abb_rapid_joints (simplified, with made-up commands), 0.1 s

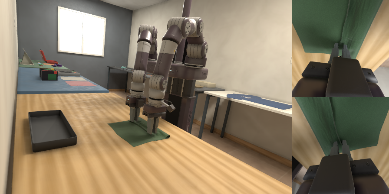R joints -37 67 17 71 0 25 -40, 429 88 829, 1 1 -100, 97 -23 0, 15. L joints 7 52 38 72 -2 18 -108, 458 238 827, 0 1 -100, -97 23 0, 15. Torso joints 814. Base. Camera 1053 687 1145, -74 -64 -22, -67 74 12
T_ROB_R: MoveAbsJ [-37.0,66.9,16.8,70.5,0.1,25.1,-40.0], v10, fine, tool0;
T_ROB_R: g_MoveTo 15.3;
T_ROB_L: MoveAbsJ [6.6,52.0,38.3,72.1,-1.7,17.6,-108.3], v10, fine, tool0;
T_ROB_L: g_MoveTo 15.3;
Set_torso [813.8];
Set_base [0.0,0.0,0.0];

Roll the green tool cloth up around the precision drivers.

T_ROB_R: MoveAbsJ [-35.6,60.3,18.1,76.0,0.0,24.9,-41.3], v300, fine, tool0;
T_ROB_L: MoveAbsJ [5.9,46.5,38.9,76.1,-0.5,18.1,-106.8], v300, fine, tool0;
T_ROB_L: g_MoveTo 32.3;
Set_base [-0.1,0.1,0.0];
